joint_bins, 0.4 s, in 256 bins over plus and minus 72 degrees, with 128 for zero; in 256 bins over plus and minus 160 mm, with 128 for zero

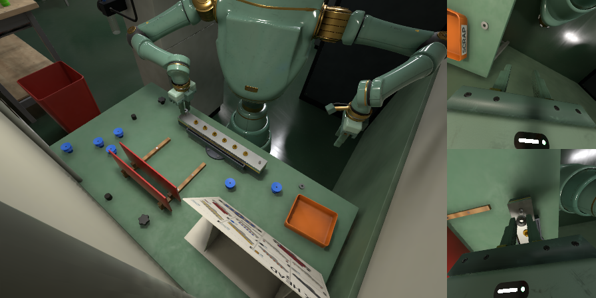R joints 53 58 -64 130 107 -117 35, 340 -243 972, 0 -1 -100, -94 34 -1, 21. L joints 115 83 -121 126 -123 96 -80, 341 374 1030, 0 0 -100, -100 8 0, 42. Torso joints 399. Base. Camera 955 120 1657, -56 -17 -81, -31 95 2

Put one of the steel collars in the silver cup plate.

127 129 128 128 127 129 127 25 128 128 128 128 128 128 128 98 128 128 128 128
